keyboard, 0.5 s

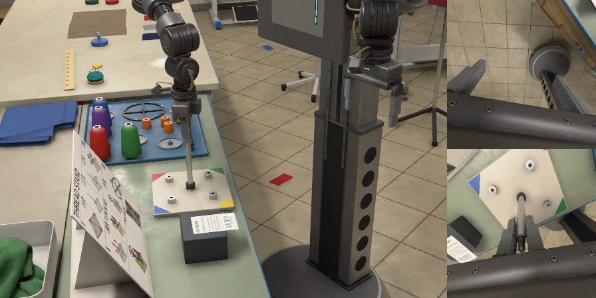R -130 793 1579, 1 100 0, 16 0 99, 15. L 302 572 1232, 0 100 0, -61 0 79, 110. Base. Camera 984, -2 47 88, 100 3 0

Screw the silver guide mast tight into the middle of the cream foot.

R> e56 x15
